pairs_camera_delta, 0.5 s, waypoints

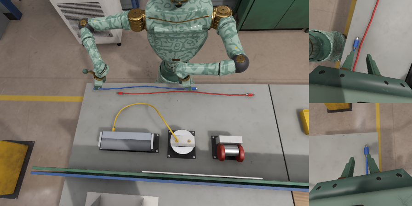R -400 -119 1178, -42 39 82, -14 -92 37, 36. L 229 -111 1117, 40 35 85, 1 92 -39, 36. Base. Camera 1104, -8 -37 -92

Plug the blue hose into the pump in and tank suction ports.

R: position x=-14 y=-10 z=+29 rotation rx=+0.0 ry=+2.3 rz=+4.8 | L: position x=+17 y=-14 z=+27 rotation rx=+1.5 ry=+4.9 rz=-0.8 | base forward=+0 left=+0 turn_left=+0.0
